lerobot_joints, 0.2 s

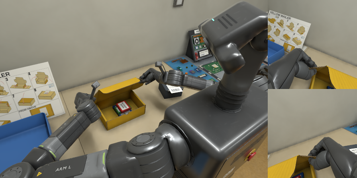R joints 39 39 -50 125 6 -73 117, 509 -98 953, 49 61 -63, 80 -60 4, 0, tips 12 36 123, 20 48 125, 4 55 125, -13 61 121, -27 49 109. L joints 59 63 -73 124 15 -52 132, 516 186 953, 45 -63 -63, -83 -55 -4, 0, tips 13 -36 124, 21 -47 125, 3 -54 126, -12 -60 121, -28 -49 109. Torso joints 291. Base. Camera -134 380 1566, 63 -43 -65, -54 -84 2
{"right_j1.pos": 38.7, "right_j2.pos": 39.0, "right_j3.pos": -50.4, "right_j4.pos": 124.8, "right_j5.pos": 5.9, "right_j6.pos": -73.3, "right_j7.pos": 117.2, "right_grip.pos": 0, "right_thumb_x.pos": 12.5, "right_thumb_y.pos": 36.2, "right_thumb_z.pos": 122.8, "right_index_x.pos": 19.8, "right_index_y.pos": 47.8, "right_index_z.pos": 124.7, "right_middle_x.pos": 3.6, "right_middle_y.pos": 54.6, "right_middle_z.pos": 124.8, "right_ring_x.pos": -12.7, "right_ring_y.pos": 61.5, "right_ring_z.pos": 121.4, "right_little_x.pos": -27.3, "right_little_y.pos": 48.8, "right_little_z.pos": 109.4, "left_j1.pos": 58.7, "left_j2.pos": 63.1, "left_j3.pos": -73.1, "left_j4.pos": 123.6, "left_j5.pos": 14.7, "left_j6.pos": -51.9, "left_j7.pos": 131.6, "left_grip.pos": 0, "left_thumb_x.pos": 13.1, "left_thumb_y.pos": -35.8, "left_thumb_z.pos": 124.2, "left_index_x.pos": 21.1, "left_index_y.pos": -46.9, "left_index_z.pos": 124.5, "left_middle_x.pos": 3.4, "left_middle_y.pos": -53.8, "left_middle_z.pos": 126.0, "left_ring_x.pos": -12.3, "left_ring_y.pos": -60.3, "left_ring_z.pos": 120.8, "left_little_x.pos": -27.7, "left_little_y.pos": -49.0, "left_little_z.pos": 109.4, "t1.pos": 291.3, "forward.pos": 0.0, "left.pos": 0.0, "turn_left.pos": 0.0}

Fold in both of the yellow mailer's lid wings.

{"right_j1.pos": 37.9, "right_j2.pos": 34.5, "right_j3.pos": -51.5, "right_j4.pos": 125.0, "right_j5.pos": 0.0, "right_j6.pos": -79.2, "right_j7.pos": 122.4, "right_grip.pos": 0, "right_thumb_x.pos": 17.9, "right_thumb_y.pos": 46.6, "right_thumb_z.pos": 120.0, "right_index_x.pos": 19.6, "right_index_y.pos": 41.0, "right_index_z.pos": 121.8, "right_middle_x.pos": 4.0, "right_middle_y.pos": 50.0, "right_middle_z.pos": 122.9, "right_ring_x.pos": -12.5, "right_ring_y.pos": 60.5, "right_ring_z.pos": 121.3, "right_little_x.pos": -27.1, "right_little_y.pos": 48.4, "right_little_z.pos": 109.2, "left_j1.pos": 56.3, "left_j2.pos": 59.5, "left_j3.pos": -71.6, "left_j4.pos": 125.5, "left_j5.pos": 10.2, "left_j6.pos": -59.9, "left_j7.pos": 138.6, "left_grip.pos": 0, "left_thumb_x.pos": 16.8, "left_thumb_y.pos": -49.2, "left_thumb_z.pos": 120.0, "left_index_x.pos": 20.1, "left_index_y.pos": -40.6, "left_index_z.pos": 121.4, "left_middle_x.pos": 4.4, "left_middle_y.pos": -46.8, "left_middle_z.pos": 122.0, "left_ring_x.pos": -12.2, "left_ring_y.pos": -59.4, "left_ring_z.pos": 120.6, "left_little_x.pos": -27.7, "left_little_y.pos": -49.0, "left_little_z.pos": 109.4, "t1.pos": 291.6, "forward.pos": 0.1, "left.pos": -0.2, "turn_left.pos": 0.0}
